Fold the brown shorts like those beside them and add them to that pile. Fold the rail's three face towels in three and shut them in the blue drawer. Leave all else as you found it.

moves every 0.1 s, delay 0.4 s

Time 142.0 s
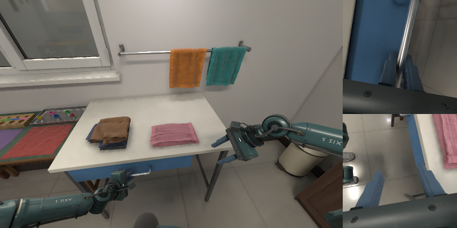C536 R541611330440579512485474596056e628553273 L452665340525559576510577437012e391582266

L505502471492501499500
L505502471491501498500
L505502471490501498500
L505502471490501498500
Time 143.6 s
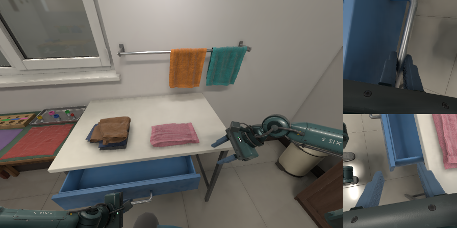C536 R541611330440579512485474596056e628553272 L457666307530581550514549414012e384573264

L504503479494501499500
L503503482495501499500
Le499503496
L502503489
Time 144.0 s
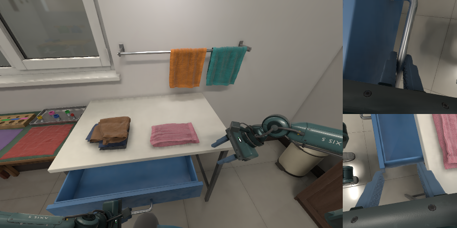C536 R541611330440579512485474596056e628553273 L459666298531585542515540409012e383571264

hold
hold
hold
L502503490
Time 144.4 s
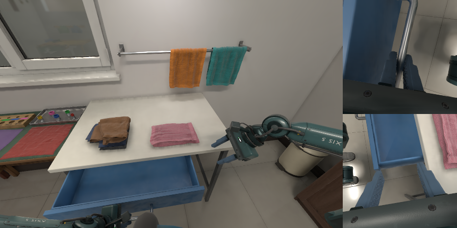C536 R541611330440579512485474596056e628553273 L459666294532586539515536408012e383572263

L503503487
L503503485
L503503486
L503503486
L503503486
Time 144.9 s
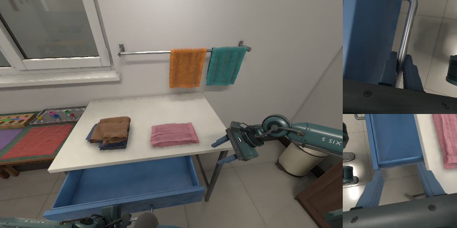C536 R541611330440579512485474596056e628553272 L459666293532586539515536408012e383572263

L503503486
L503504486
L503504486498501500500
L503504485
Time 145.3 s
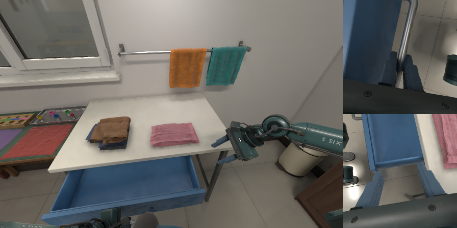C536 R541611330440579512485474596056e628553273 L460666291532586539515536408012e382573261

L503504486
L503504486
L503504486
L504504485
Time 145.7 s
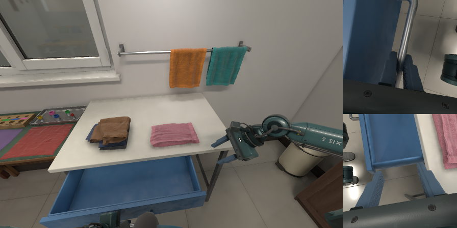C536 R541611330440579512485474596056e628553273 L460666288532586539515536408012e382574260

L504504485498501500500
L504504486
L504504486
L504504486
